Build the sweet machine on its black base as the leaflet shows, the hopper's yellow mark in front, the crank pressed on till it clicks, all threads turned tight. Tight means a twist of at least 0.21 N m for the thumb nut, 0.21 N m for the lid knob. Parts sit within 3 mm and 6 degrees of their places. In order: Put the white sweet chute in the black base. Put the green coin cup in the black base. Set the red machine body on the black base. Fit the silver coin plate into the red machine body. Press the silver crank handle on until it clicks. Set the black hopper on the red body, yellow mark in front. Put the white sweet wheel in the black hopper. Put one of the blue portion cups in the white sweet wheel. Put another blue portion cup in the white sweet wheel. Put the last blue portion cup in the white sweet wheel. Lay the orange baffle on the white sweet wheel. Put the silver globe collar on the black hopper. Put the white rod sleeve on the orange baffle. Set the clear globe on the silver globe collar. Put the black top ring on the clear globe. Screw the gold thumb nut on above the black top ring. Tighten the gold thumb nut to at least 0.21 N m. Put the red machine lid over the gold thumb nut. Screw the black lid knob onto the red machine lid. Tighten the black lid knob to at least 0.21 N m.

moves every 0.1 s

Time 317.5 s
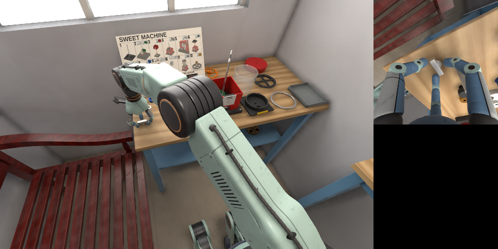C552 R447652373500600500567500575037t500473647i523513646m477513647e501562310

hold
Rt500506500i496498500m505497500
Rt500506500i495497500m505497500
Rt500505500i495497500m505497500
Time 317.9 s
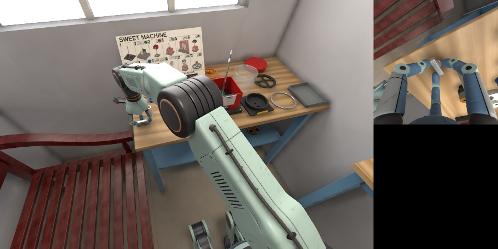C552 R447652373500600500567500575026t500480647i519511647m482510647e501562310

Rt500506500i495497500m505497500
Rt500506500i495497500m505497500
Rt500506500i495497500m505497500
Rt500500499i499500499m506497499
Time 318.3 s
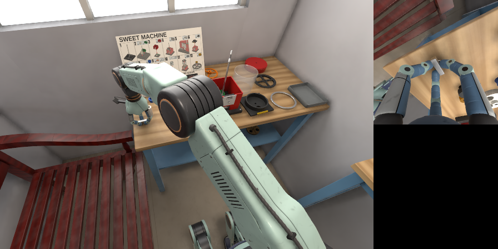C552 R447652373500600500567500575015t500486647i515509648m487507648e501562310

Rm506497499
Rt500499499m507497499
Rm506497499
Rt500504498i493496497m507497496
